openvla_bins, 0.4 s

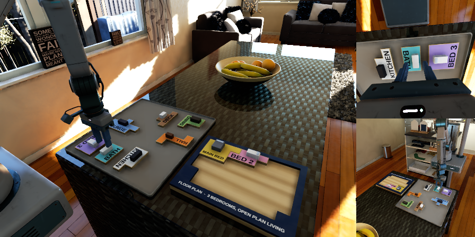R -266 82 760, 6 84 54, -84 -24 48, 39. Base. Camera 532, -6 -83 -55

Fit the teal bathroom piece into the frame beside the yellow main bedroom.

128 131 130 129 128 128 90 128 128 128
